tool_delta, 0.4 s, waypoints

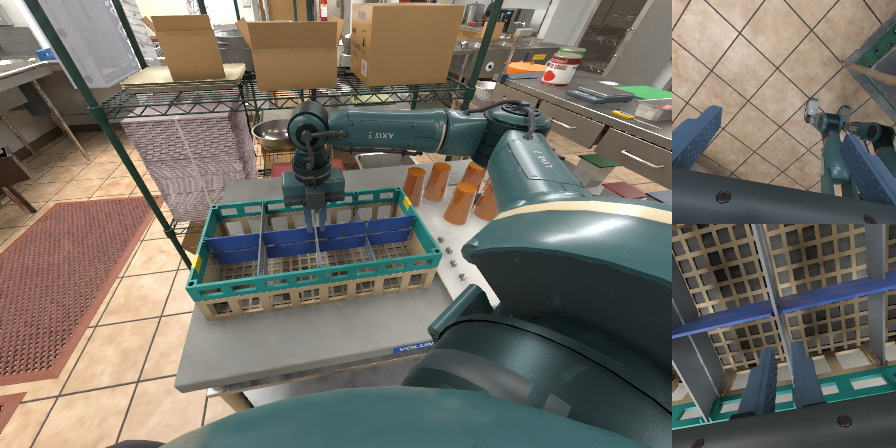R -42 363 401, 0 100 0, 99 0 17, 15. L -554 260 -95, 0 100 0, 77 0 64, 110. Base. Head -40 42. Camera 517, 0 67 74, 100 0 0

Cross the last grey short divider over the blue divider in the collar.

R500500491499500500500 L500501500 B500500500
